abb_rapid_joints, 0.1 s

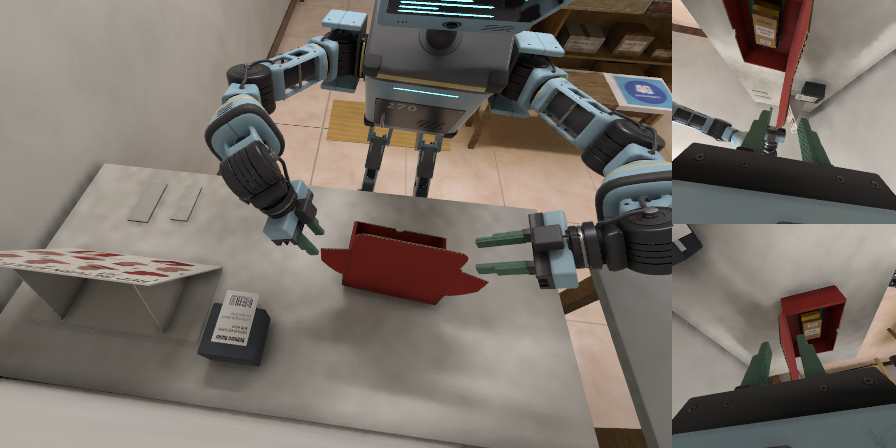R joints 134 30 -87 58 -63 90 -59, 652 -188 215, 0 44 -90, -100 1 1, 36. L joints 132 27 -79 52 -45 82 -62, 659 116 289, -1 -81 -59, 100 -1 0, 40. Torso joints 317. Base. Camera 945 -92 770, -52 -9 -85, -20 98 1
T_ROB_R: MoveAbsJ [134.3,30.3,-86.6,57.6,-63.5,89.9,-58.7], vmax, fine, tool0;
T_ROB_R: g_MoveTo 36.5;
T_ROB_L: MoveAbsJ [131.9,27.5,-78.9,51.9,-44.7,81.9,-61.9], vmax, fine, tool0;
T_ROB_L: g_MoveTo 40.1;
Set_torso [316.8];
Set_base [0.0,0.0,0.0];

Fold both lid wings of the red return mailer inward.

T_ROB_R: MoveAbsJ [130.9,29.1,-87.3,58.3,-64.3,86.5,-57.9], vmax, fine, tool0;
T_ROB_L: MoveAbsJ [130.8,24.9,-80.8,51.5,-44.0,79.1,-61.7], vmax, fine, tool0;
Set_torso [317.9];
